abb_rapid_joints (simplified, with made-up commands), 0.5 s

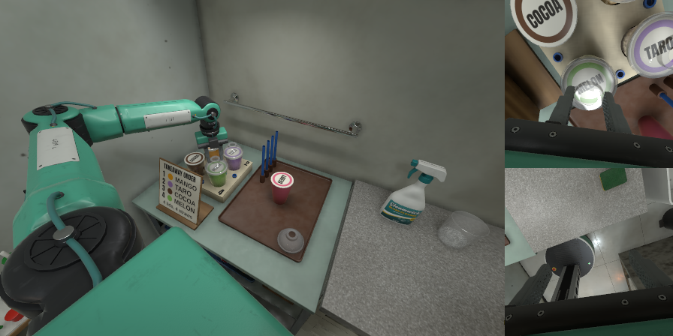R joints -23 133 36 112 -52 80 -140, 489 -307 450, 0 0 -100, 0 -100 0, 110. L joints 84 83 -93 97 -92 81 -105, 501 573 179, 0 0 -100, 87 -49 0, 40. Torso joints 744. Base. Head 40 42. Camera 118 55 692, 57 48 -67, 64 -77 0
T_ROB_R: MoveAbsJ [-23.0,133.2,35.5,111.6,-51.6,80.5,-139.7], v10, fine, tool0;
T_ROB_R: g_MoveTo 110.0;
T_ROB_L: MoveAbsJ [83.9,83.0,-92.8,97.2,-91.7,81.0,-105.2], v10, fine, tool0;
T_ROB_L: g_MoveTo 40.1;
Set_torso [744.1];
Set_base [0.0,0.0,0.0];
Set_head [40.1,42.0];

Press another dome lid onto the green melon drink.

T_ROB_R: MoveAbsJ [-23.4,133.6,35.7,111.2,-51.4,80.4,-139.8], v10, fine, tool0;
T_ROB_L: MoveAbsJ [81.9,82.3,-93.6,96.1,-92.1,78.4,-105.5], v30, fine, tool0;
T_ROB_L: g_MoveTo 36.2;
Set_base [0.1,-0.1,0.0];
